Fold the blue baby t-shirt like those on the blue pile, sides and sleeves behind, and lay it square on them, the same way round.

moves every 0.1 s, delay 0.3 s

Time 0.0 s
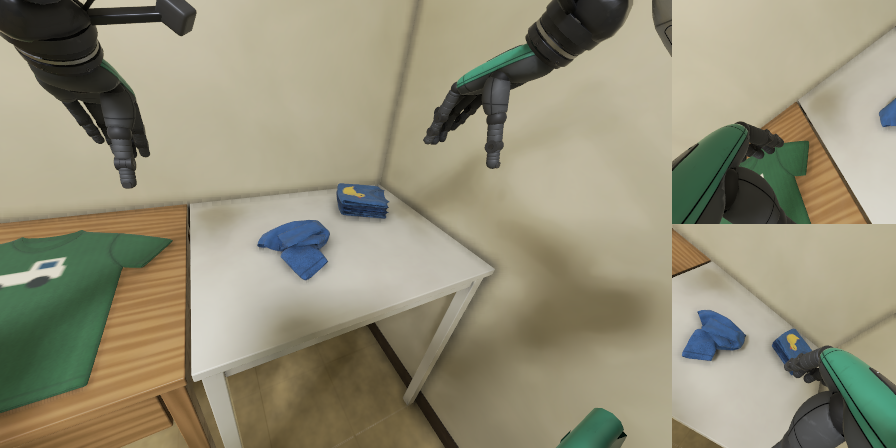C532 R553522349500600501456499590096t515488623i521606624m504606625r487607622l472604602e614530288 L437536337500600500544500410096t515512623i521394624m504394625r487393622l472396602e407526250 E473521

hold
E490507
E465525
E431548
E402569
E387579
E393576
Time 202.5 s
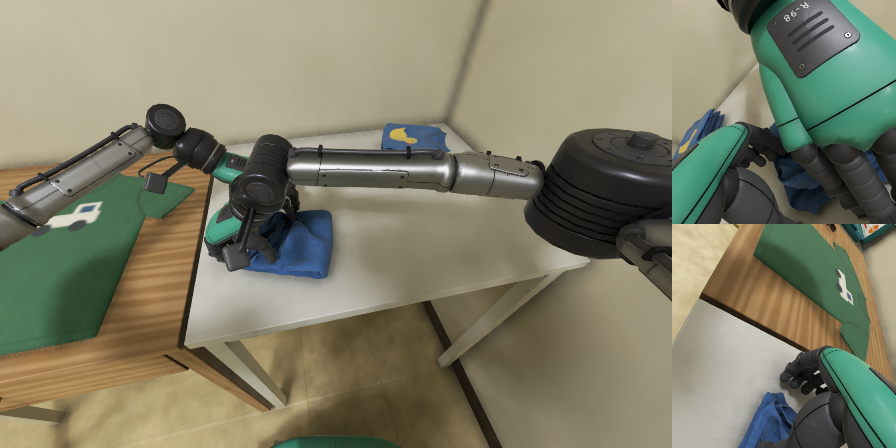C548 R464596318513598514401511512065t515507624i521588626m504587625r487587622l473588610e564539295 L469593343515599506401514507078t515500625i521407626m504407625r487408622l472406607e398556272 E500534

Ri500498500m500498500r500501500 L498500500t500492500i500504500m500503500r500503500l500503501
R499500500 L497500500t500499499m500505500l500504501
R499500500 L497499500t500499499r500502500
Rt500502500m500498500r500498500l500499500 L497499499t500499499i500503499m500505500r500503500l500503500
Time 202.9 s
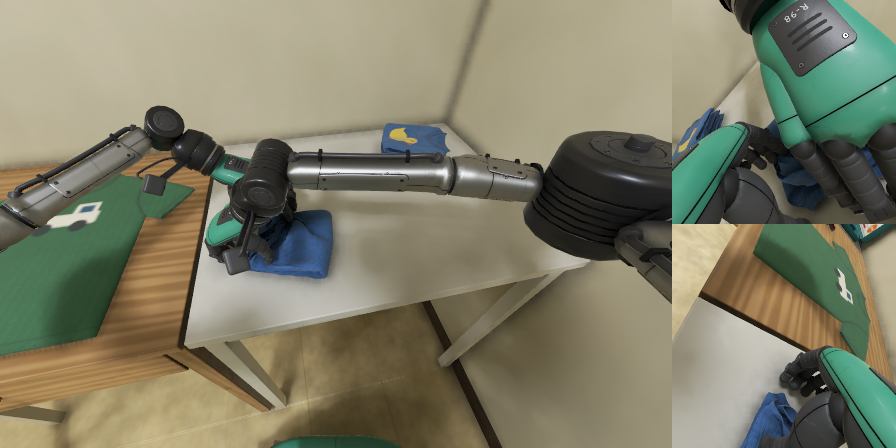C548 R464596318512598514401511513061t515510624i521586626m504585625r487585621l473587610e564540295 L468593343515599506401514507070t515494625i521409626m504410625r487411622l473410609e398556272 E500534

R499500499t500503500m500499500r500494500l500495500 L498501499t500497500i500503500l500502500
R499500500t501511500i500496500m500498500 L498502500t500495500i500504500m500504500r500504500l500503500
R498500500t500502500i500500499m500499500r500499500l500499499 L498503500t500496500i500502500m500501500r500506500l500505500
Rt500507500i500496500m500497500r500497500l500498499 L497502500t500490500i500505500m500502500
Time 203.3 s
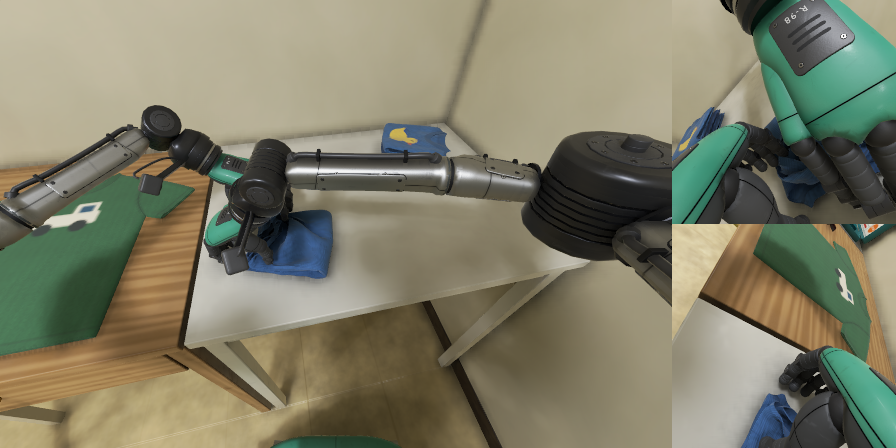C548 R463596318512598514401511513058t515511624i521584626m504583625r487583622l473585610e564540295 L467594343515599506401514507061t515491624i521414625m504416625r487415622l473414609e397556272 E500534

R499500499t500497500i500498500r500501500l500501500 L497502500t500497500m500503500r500502500l500502500
Rt500498500 L497502500t500497500i500502500m500502500r500503500l500503500
R499500499 L498503499t500491499i500506500m500505500r500505500l500504500
R499500500 L498502500t500501500i500501500m500501500r500502500l500502500
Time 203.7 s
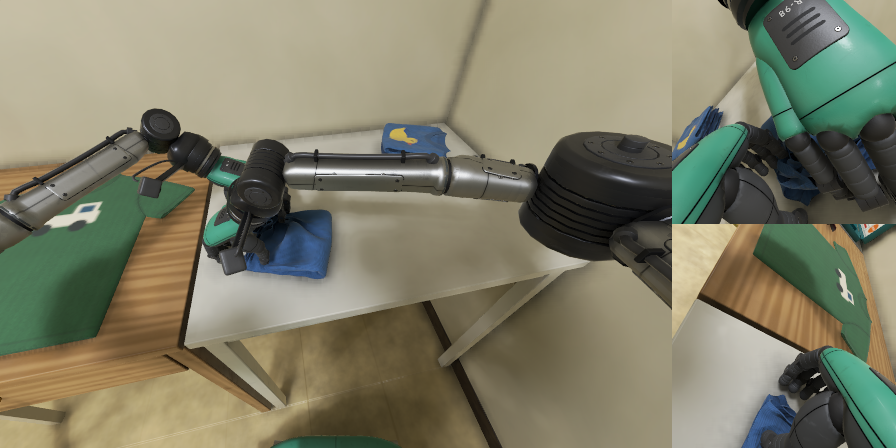C548 R463596318512598514401511513050t515516624i521580626m504581625r487580622l473582609e563540295 L466595343515599506401514507050t515484624i521419626m504419625r487420622l473419609e397556271 E500534

R499500500 L499501500t500493499i500505499m500503499r500504500l500503500
Lt500504501i500501500m500501500r500498500l500498500
hold
Lr500498500
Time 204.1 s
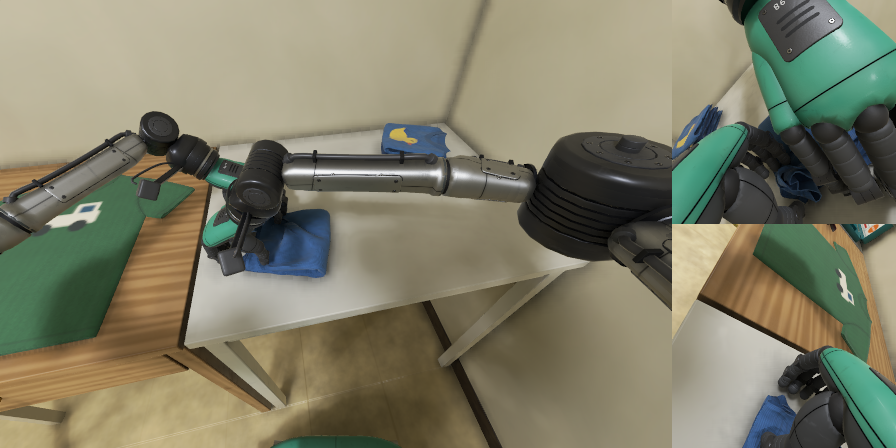C548 R462596318512598514401511513051t515514624i521580626m504580625r487581622l473583609e563540295 L465596343515599506401514507042t515479624i521423625m504422625r487424622l472423609e397556271 E500534

Lt500502500
R500500500 Lm500501500
R500501500 L500501500l500501500
R500502500 L500502500
R501503500 L501503500
R501503500 L501503500
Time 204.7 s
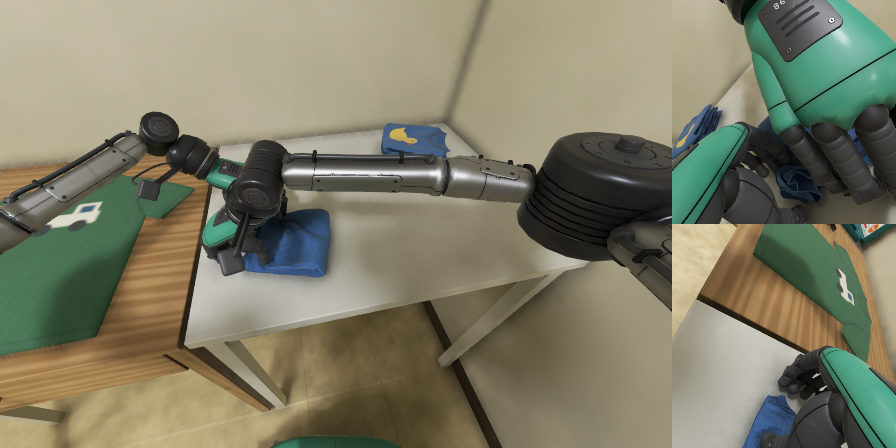C548 R462597318512598514401511513051t515514624i521580626m504580625r487581622l473583609e563540296 L465596343515599506401514507046t515484625i521423626m504423625r487422622l472420609e397556271 E500534

R501503500 L500503500
Rt500501500r500497500l500497500 L500504500t500499500i500501500r500503500l500503500
R502503500t500507500i500496500m500498500r500494500l500494500 L501504500t500492499i500504500m500502500r500506500l500506500
R503503500t501514498i500493499m500496499 L502504500t501486498i500507499m500504499l500505500
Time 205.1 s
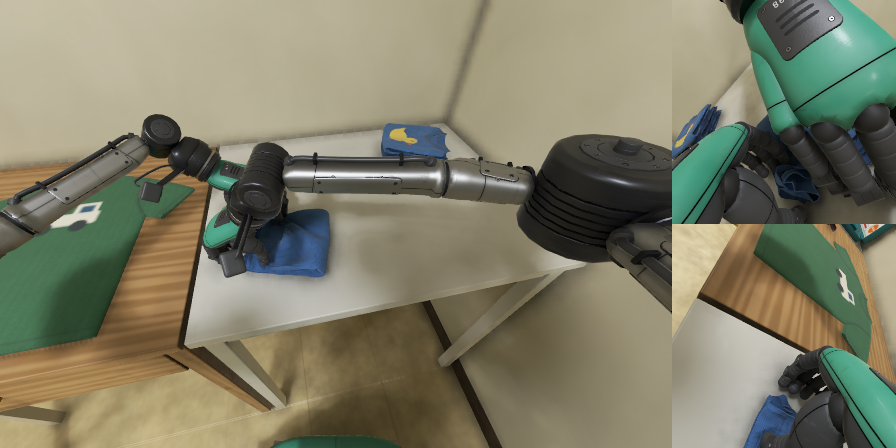C548 R462597318512598514401510513051t515514624i521580625m504580625r487581622l473583609e563541296 L465597343515599506401514507046t515484625i521423626m504423625r487422622l472421609e397557271 E500534

Rt502521496i500488499m500494499r500496500 L503503500t502478496i500511498m500506499r500504500l500503500
R503503501m500494499r500496500l500496500 L502502500t501484496i500510498m500506499r500504500l500503500
R503502500t501515496i500490498m500493499r500495500l500495500 L501502500t501485496i500512498m500507499r500504500l500504500
R503502500t501511498i500492499m500493500r500494500l500494500 L501502500t500490497i500510498m500507499r500505500l500505500
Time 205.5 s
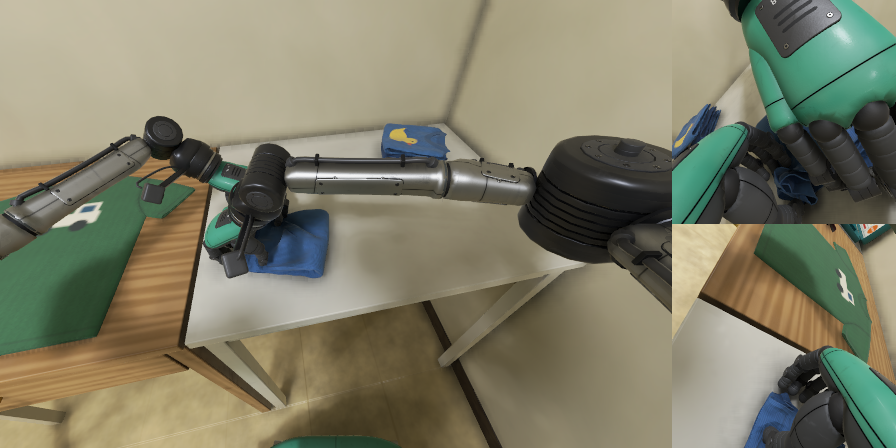C548 R463597318512598514401510513035t515526623i520574625m504577624r487575622l473577609e563541296 L466597343515599506401514507028t516471623i521428625m504426624r487428622l472426609e397557271 E500534

R503502499t500506499r500494500l500495500 L502503500r500505500l500505500
Rt500500501i500498500r500495500l500495500 Lt500496499i499507499m500504500r500505500l500505500
R502502500t500498501i500498500m500498500r500495500l500495500 L501503500t500498500l500504500
R503502501t500497502 L501503500t500496499i500507499m500503500r500503500l500503500
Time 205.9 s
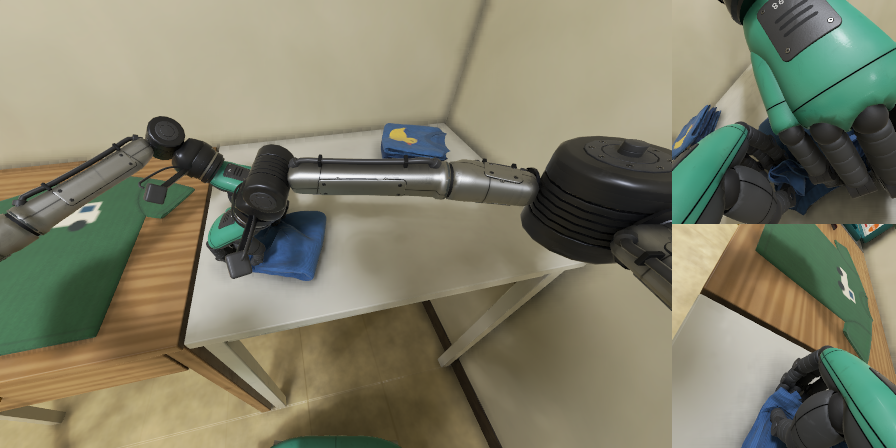C548 R464598318512598514401510513013t516539620i521565624m504569624r487569622l473571609e564541295 L467597343515599506401515507006t517457619i521437623m504435623r487434622l472432609e398557272 E500534

Rt500496502i500499500r500497500l500497500 L502503500m501504500r500503500l500503500
R503503500t500500501i500497500m500498500 L502503500t500493498i500508498
R503503500t501505499i500495499m500497500r500498500l500498500 L502503500m500504499r500502500l500502500
R504503500t501509497i500493498m500495499 L502503500t501491497i499508498r500502500l500502500
